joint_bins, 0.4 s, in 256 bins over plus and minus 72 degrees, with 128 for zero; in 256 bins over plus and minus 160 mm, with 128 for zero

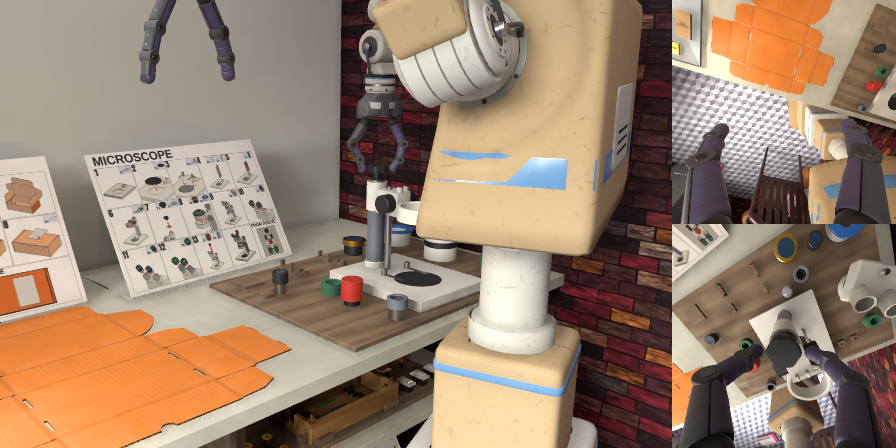R joints 132 38 -129 116 -66 22 -59, 360 -297 244, 1 0 -100, -75 -66 0, 48, tips 0 -33 146, 0 32 147. L joints 159 24 -136 97 -78 57 -127, 350 289 439, 0 0 -100, 0 -100 0, 126, tips 0 75 146, 0 -74 147. Torso joints 530. Base. Camera -192 939 452, 45 -86 -24, -88 -47 1

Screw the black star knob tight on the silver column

127 128 129 128 127 128 48 99 128 128 128 128 128 128 128 128 128 128 128 128 128 255 128 128 128 128 128 128 128 128 128 128
